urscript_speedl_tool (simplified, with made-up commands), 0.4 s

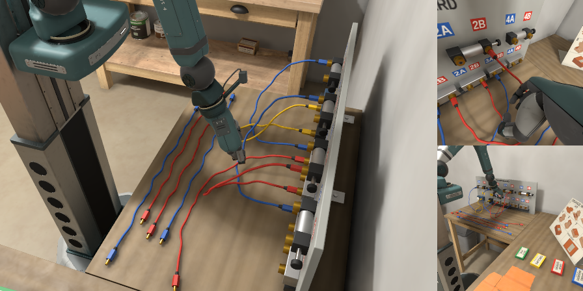R 59 689 682, 35 84 42, 15 39 -91, 12, tips 17 27 107, 18 66 107, 6 43 75. Base. Camera 874, 0 71 71, 100 0 0

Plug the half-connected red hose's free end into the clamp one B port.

speedl(in_tool([-0.099, 0.111, -0.077, -0.25, -0.34, -0.57]), a=5)
rq_move(223)
set_thumb([0.000, 0.000, 0.000])
set_index([0.000, 0.000, 0.000])
set_middle([0.000, 0.000, 0.000])
set_base([0.000, 0.000, 0.000])
